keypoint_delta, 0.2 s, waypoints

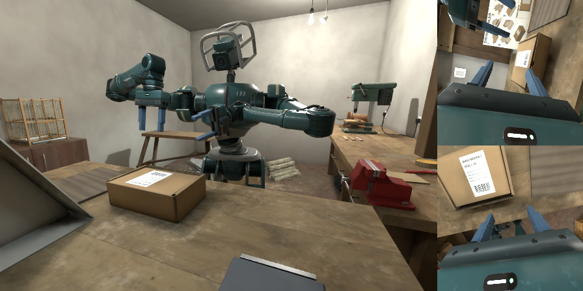R -230 93 683, -8 99 -15, -91 -1 42, 70. L -74 100 702, -76 23 -61, 11 97 23, 70. Base. Camera 298, 0 23 97, 100 1 0

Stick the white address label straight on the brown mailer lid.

done
